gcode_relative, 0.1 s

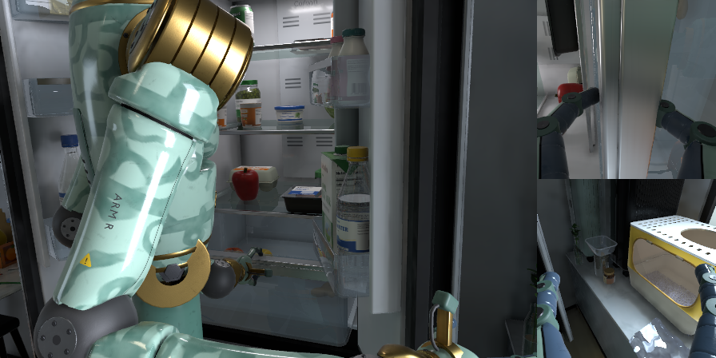R 262 -318 287, 99 15 -7, 16 -98 12, 83, tips 0 -50 96, 0 49 97. L 233 222 173, 74 64 -23, -17 -15 -97, 23, tips 0 13 94, 0 -21 97. Camera -85 -578 535, 39 90 -20, 91 -41 -4

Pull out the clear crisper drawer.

T2 G91 G1 X-3.9 Y-3.9 Z0.1 A0.0 B0.0 C0.0 S7.7
